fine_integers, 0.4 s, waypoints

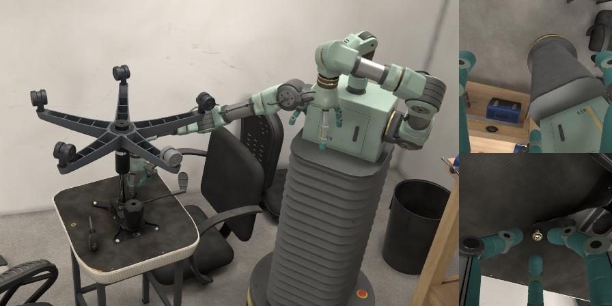R 352 -691 736, 3 -7 -100, 82 -57 7, 34, tips 0 -26 146, 22 12 146, -21 12 146. L 384 -8 1260, 0 0 -100, 0 -100 0, 142, tips 0 82 147, 71 -41 147, -71 -41 147. Camera 1857 393 2167, -75 -35 -56, -47 88 8
35196,-69096,73574,27169,14112,-45,3416,0,-2567,14612,2151,1247,14622,-2132,1249,14631,38383,-813,125950,-31410,-28,37,14210,0,8202,14656,7111,-4103,14652,-7110,-4103,14653

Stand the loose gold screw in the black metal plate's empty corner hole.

28761,-67159,78075,26242,13558,1784,7969,0,-4767,14613,4151,2447,14623,-4132,2449,14631,38319,-798,125974,-31422,-28,14,14210,0,8202,14656,7111,-4103,14652,-7110,-4103,14653
